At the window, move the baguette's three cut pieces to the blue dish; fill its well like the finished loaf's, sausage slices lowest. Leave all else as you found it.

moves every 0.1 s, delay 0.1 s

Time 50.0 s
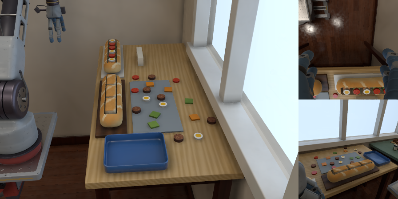C532 R387641622500600499491501600126t518426647i518574647m482574647r482426647e387557531

hold
B500504500
B500516500
B500531500
B500545500
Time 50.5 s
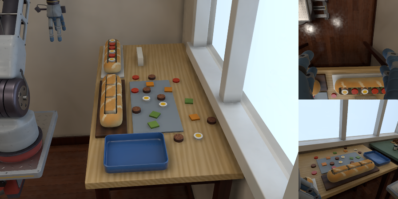C532 R386641627500600499491501600126t518426647i518574647m482574647r482426647e387557534

B500554500
B500557501
B500556501
B500549500
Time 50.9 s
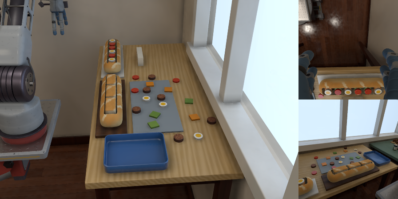C532 R384641650500600499490501600126t518426647i518574647m482574647r482426647e384557556

B500539500
B500525500
B500510500
hold
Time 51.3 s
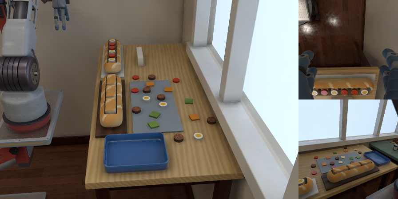C532 R382641665500600499490501600126t518426647i518574647m482574647r482426647e383557573

hold
hold
hold
hold
R507499500t500503500i500497500m500497500r500503500
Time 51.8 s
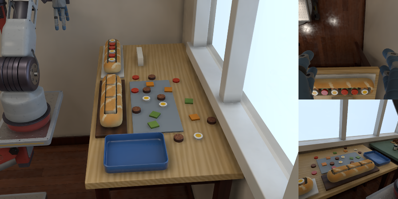C532 R383641664500600499490501600126t518426647i518574647m482574647r482426647e383557573

R514497499t500507500i500493500m500493500r500507500
R523495498500502501500t500510500i500490500m500490500r500510500
R530494497500503502500t500511500i500490500m500490500r500510500
R541492494500505504500t500509500i500491500m500491500r500509500
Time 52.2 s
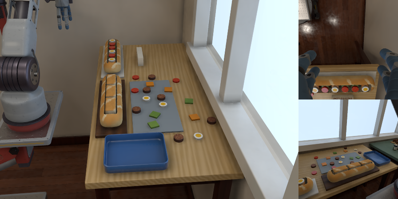C532 R388640664500600499492501600118t518433647i518567647m482567647r482433647e385556573

R547491491500508506500t500503502i500491502m500491502r500509502
R551491487500510508500t500494500i500501500m500501500r500499500
R551492485500512509500t500496499i500499499m500499499r500501499
R550492483501513509500t500502499
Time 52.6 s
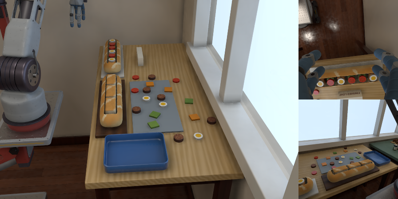C532 R407636660491600500502500600103t518439648i518558648m482558648r482442648e396554570

R548493482501514510500t500506499i500499499m500499499r500501499
R545494480502515511500t500514501i500484501m500484501r500516501
R543496480502515510500t500502500i500501500m500501500r500499500
R540497480503514510500i500502500m500502500r500498500
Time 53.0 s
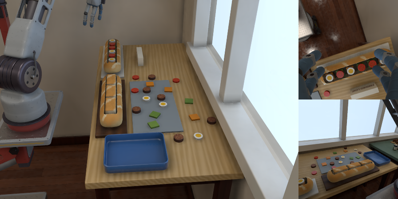C532 R428633652476597506524500597097t518443647i518556647m482556647r482444647e409552563

R539498481504514510500i500508499m500508499r500492499
R537499480504514509500
R533501482504513508500
R527503484504511507500
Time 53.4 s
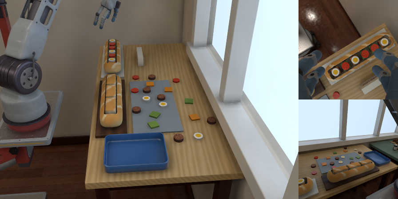C532 R444632644464592517544500590100t518442647i518557647m482557647r482443647e419550556

R521504487503509506500
R514505491502506504500
R508507494502504502500
R504504497
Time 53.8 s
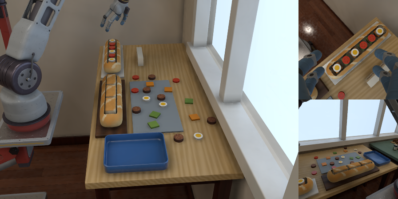C532 R454634639459587527556501583100t518442647i518558647m482558647r482442647e425549551

hold
hold
hold
R500499496499501499500t500504500i500496500m500496500r500504500
R500498489498504498500t500508500i500493500m500493500r500507500
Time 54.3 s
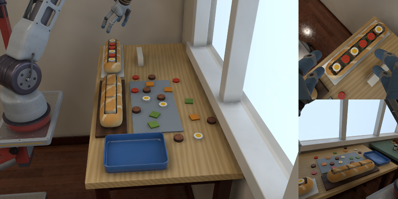C532 R455635638459587529557500582100t518442647i518558647m482558647r482442647e425549550

R500499482498507497500t500511500i500490500m500490500r500510500
R500503475497509496500t500509500i500489500m500489500r500511500
R500508467495511495500t500506500i500488500m500488500r500512500
R501511462494513494500t500504500i500488500m500488500r500512500
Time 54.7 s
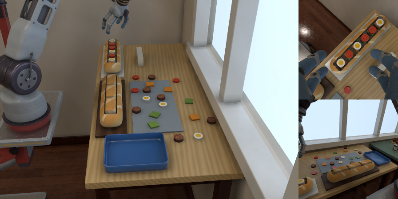C532 R455635631466589529565500576081t518452647i518549646m482549646r482451646e421544544

R502513459493515494500t500504500i500489500m500489500r500511500
R501515458493515494500t500506500i500495500m500495500r500505500
R501516458492515494500t500507500i500495500m500495500r500505500
R502517458492515495500t500504500
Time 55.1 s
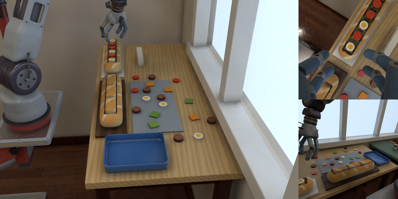C532 R455641613480594527580500561063t518458647i518537646m482537646r482463646e415536534

R502518458492515495500t500505500r500502500
R502518458491515496500t500503500i500497500m500497500r500503500
R502518458491515496500t500509498i500488498m500488498r500512498
R503520458491515497500t500502500i500501500m500501500r500501500
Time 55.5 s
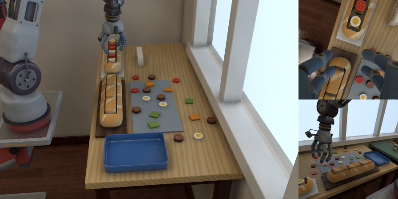C532 R456649594492598518591500541054t518464647i518534647m482534647r482466647e410532527

R502520460491514497500i500503500m500503500r500498500
R503521462491514498500i500506501m500506501r500494501
R503519468493512498500t500499500
R502517474494509499500
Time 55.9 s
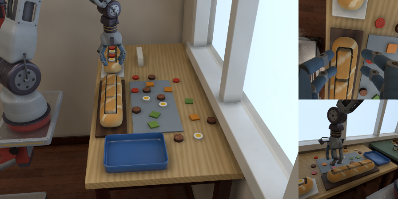C532 R458658576499600506598500520051t518466647i518533646m482533646r482468646e410531523

R501514483496506500500
R501511490497503500500
R500506496
hold
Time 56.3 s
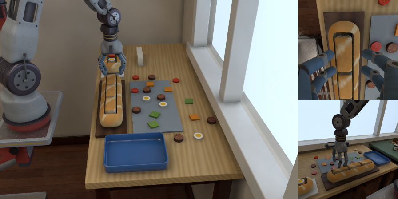C532 R459664568500600500600500510052t518466647i518534647m482534647r482467647e412532524

R500500500
hold
R499501500500501500500
R495510499
R492518498
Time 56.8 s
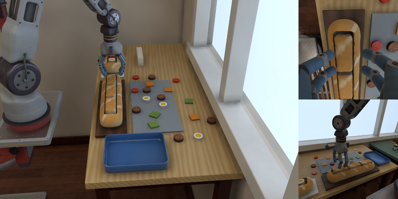C532 R458665567500600500600500509052t518466647i518534647m482534647r482467647e412532524

R494518499
R497514499
R499509500
R500505500
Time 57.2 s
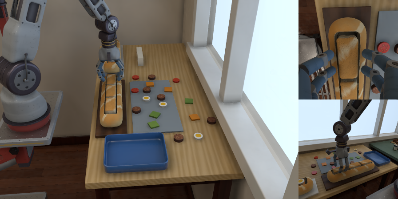C532 R456672567500600500600500509052t518466647i518534647m482534647r482467647e415534528

hold
hold
hold
R500500500500499500500t500504500i500496500m500496500r500504500
Rt500507500i500493500m500493500r500507500
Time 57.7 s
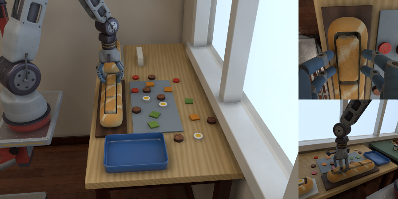C532 R456673567500600500600500509052t518466647i518534647m482534647r482467647e416535528

Rt500510500i500490500m500490500r500510500
Rt500505500i500496500m500496500r500504500
Rt500504499i500494499m500494499r500506499
Rt500505498i500491497m500492497r500508497
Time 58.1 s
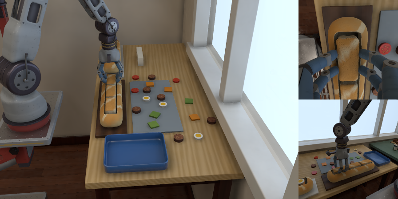C532 R456673567500600500600500510038t518473647i518528647m482528647r482473647e416535528

Rr500508498
Rt500506499i500491498m500491498r500509498
Rt500506499
R500499500
R500496500
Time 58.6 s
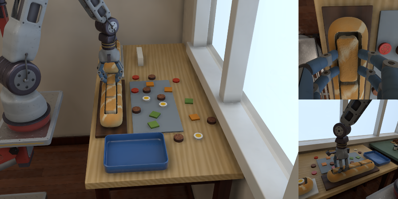C532 R456673567500600500600500510034t518475646i518525646m482525646r482475646e416535528

R500492500
R500485500
R501478499
R504473492
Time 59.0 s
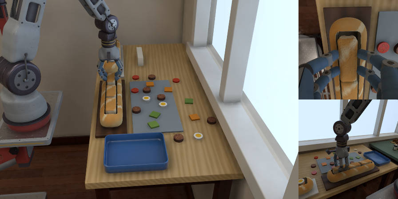C532 R456669567500600500600500510032t518476646i518524646m482524646r482476646e413533526

R509474482
R514482468
R519491457
R522496452
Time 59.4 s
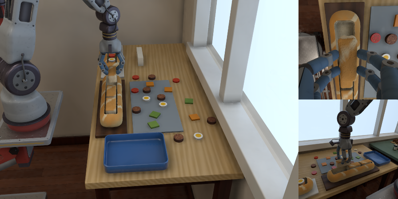C532 R459659559500600500599500510031t518476646i518523646m482523646r482476646e408530517

R522499451
R522500451
R522501451
R522502451
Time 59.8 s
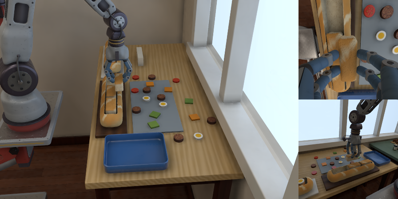C532 R469658538499600501600501510031t518476646i518523646m482523646r482477646e409529510

R522502451
R522502452499500499500
R522503452
R522504451
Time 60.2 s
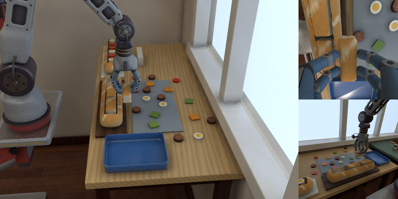C532 R478659517500600501600500510031t518477646i518523646m482523646r482477646e413529503

R522505451
R522505452
R522506452
R522506452
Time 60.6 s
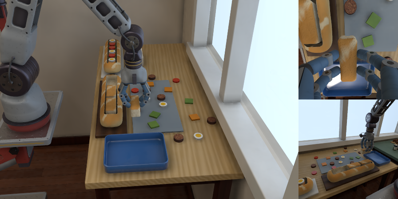C532 R487661496500600501600500510031t518477646i518523646m482523646r482477646e421532497

R521507452
R520508454
R519509457
R516509464
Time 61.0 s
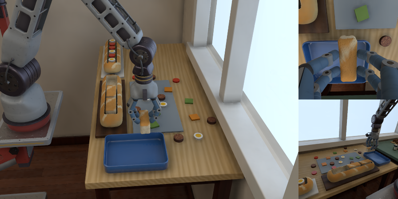C532 R497664475500600501600500510031t518477646i518523646m482523646r482477646e430536488

R513509472
R509509482
R505508489
R502505495
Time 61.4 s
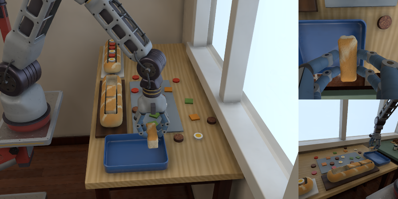C532 R502668462500600501600500510031t518477646i518523646m482523646r482477646e437541482

hold
hold
hold
R500506500
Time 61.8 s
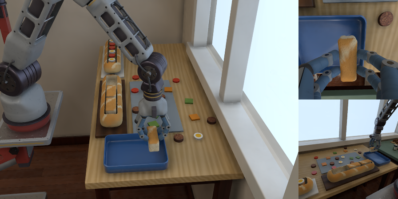C532 R503669461500600500600500510031t518477646i518523646m482523646r482477646e438541481

R500514500
R500521501
R500525501
R500524500
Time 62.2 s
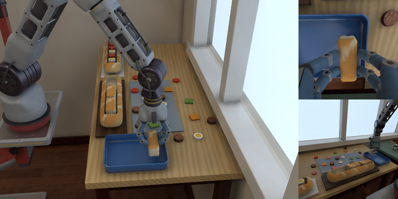C532 R503676461500600500600500510031t518477646i518523646m482523646r482477646e441544480

R499519500
R500512500
R500507500
hold
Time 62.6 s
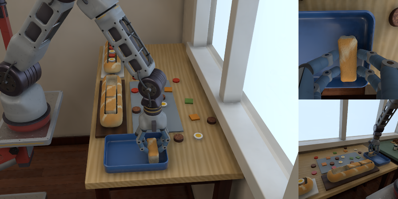C532 R503683461500600500600500510031t518477646i518523646m482523646r482477646e446547478

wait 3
Rt500503499i500496499m500496499r500505499
Rt500501500i500499500m500499500r500502500
Rt500499500i500501500m500501500r500499500
hold
Rt500499500i500501500m500501500r500499500
Rt500499500i500501500m500501500r500499500
Rt500497500i500503500m500503500r500497500
Rt500494500i500505500m500505500r500494500
Rt500495500m500505500r500495500
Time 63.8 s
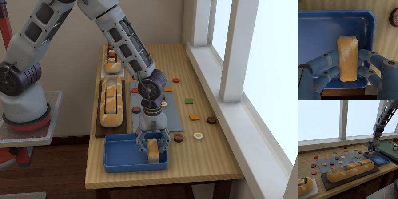C532 R503683461500600500600500510036t518474646i518526646m482526646r482474646e446548478

Rt500497500
hold
R500496500i500501500
R500491500
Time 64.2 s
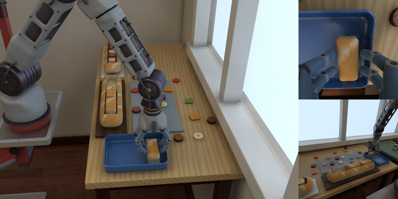C532 R503683461500600500600500510045t518469646i518530646m482531646r482469646e446548478

R499485502
R496480506
R487480516
R480482525
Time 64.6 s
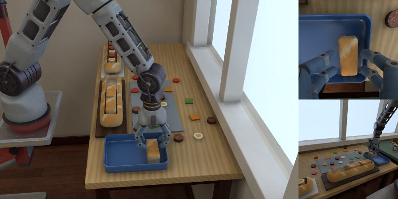C532 R502677462500600500600500510046t518469646i518531646m482531646r482469646e442544480

R475485532
R472486535
R471487537
R471489537
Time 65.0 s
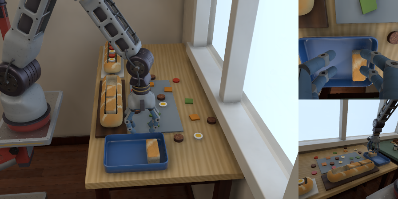C532 R492670475500600500600500510046t518469646i518531646m482531646r482469646e431537488

R471491537
R470491537
R470492537
R471494537
